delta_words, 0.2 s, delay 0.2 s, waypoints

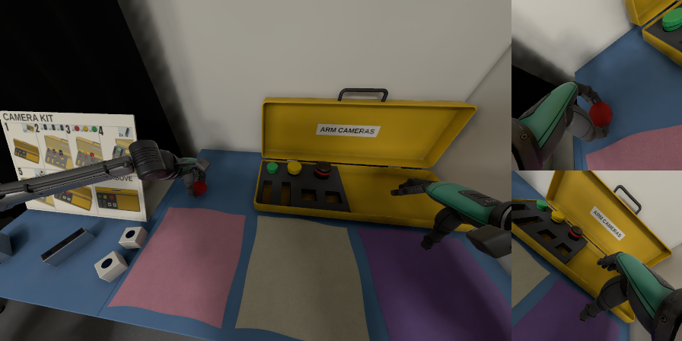R 331 340 204, -2 98 21, -2 -21 98, 96, tips 15 -12 123, 21 106 124, 4 106 125, -13 107 122, -28 104 102. L -199 404 363, 0 100 0, -5 0 -100, 49, tips 15 -14 124, 24 -77 125, 6 -78 125, -10 -41 57, -22 -41 52. Base. Head 8 30. Camera 1208, -2 69 73, 100 3 0

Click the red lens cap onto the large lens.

R right 0 tipaway 0t500500500i500500500r500500500 L right 54 up 31 away 8 tipaway 0 close 15t501483497i499509499m500509498r499499499l500500500 B500500500 E500500
